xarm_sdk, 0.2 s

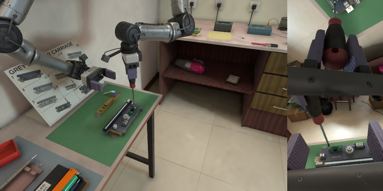R 165 -211 190, 85 51 -9, 51 -86 0, 94. L 231 -120 226, 0 0 -100, -95 32 0, 32. Base. Camera 847 -447 621, -68 42 -60, 55 83 -4
right.set_servo_cartesian([165.3, -211.3, 189.8, 177.7, -84.8, 33.2])
right.set_gripper_position(846)
left.set_servo_cartesian([231.3, -120.1, 225.7, -180.0, -0.1, -108.6])
left.set_gripper_position(293)
base.move(0.0, 0.0, 0.0)

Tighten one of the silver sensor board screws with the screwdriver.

right.set_servo_cartesian([165.4, -210.8, 190.2, 177.8, -84.9, 33.1])
left.set_servo_cartesian([231.3, -120.1, 225.2, -180.0, -0.1, -118.1])
left.set_gripper_position(1)
